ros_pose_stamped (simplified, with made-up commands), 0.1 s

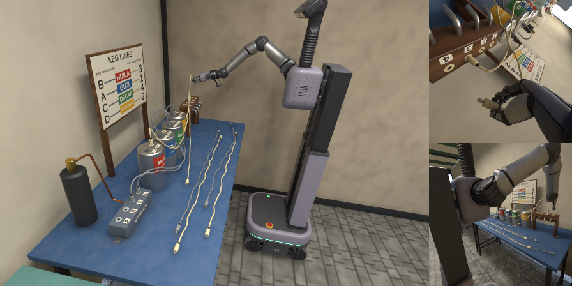R 693 -206 337, 92 -31 -23, 31 95 -3, 8, tips 9 27 104, 20 48 106, 6 48 105, -9 37 47. Base. Camera 292 1314 726, 14 -87 -48, -98 -18 5
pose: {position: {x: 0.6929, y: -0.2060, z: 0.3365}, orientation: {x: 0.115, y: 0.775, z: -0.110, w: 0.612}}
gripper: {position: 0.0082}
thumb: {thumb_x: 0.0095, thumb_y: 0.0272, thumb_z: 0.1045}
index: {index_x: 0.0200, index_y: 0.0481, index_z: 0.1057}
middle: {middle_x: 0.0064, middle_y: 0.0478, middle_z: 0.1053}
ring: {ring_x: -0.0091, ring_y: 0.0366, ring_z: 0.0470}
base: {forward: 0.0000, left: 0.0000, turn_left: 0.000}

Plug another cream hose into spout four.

pose: {position: {x: 0.7103, y: -0.2076, z: 0.3407}, orientation: {x: 0.085, y: 0.795, z: -0.066, w: 0.597}}
gripper: {position: 0.0000}
thumb: {thumb_x: 0.0141, thumb_y: 0.0450, thumb_z: 0.0986}
index: {index_x: 0.0180, index_y: 0.0390, index_z: 0.1023}
middle: {middle_x: 0.0051, middle_y: 0.0397, middle_z: 0.1018}
